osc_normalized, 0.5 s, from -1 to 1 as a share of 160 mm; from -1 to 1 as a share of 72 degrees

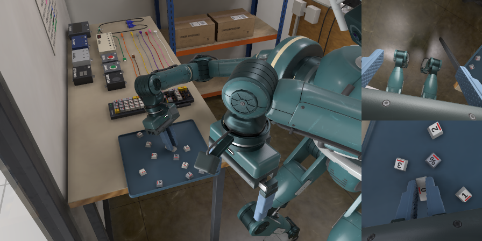R 416 -318 825, -13 32 -94, 93 38 0, 14. L 479 41 1047, 0 0 -100, 0 -100 0, 110. Base. Camera 714 264 1465, -38 -67 -64, -85 53 -4

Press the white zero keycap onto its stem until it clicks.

[-0.155, -0.155, 0.213, -0.001, 0.000, -0.062, 0.84, 0.000, 0.000, 0.000, 0.000, 0.000, 0.000, -1.00, 0.000, 0.000, 0.000]
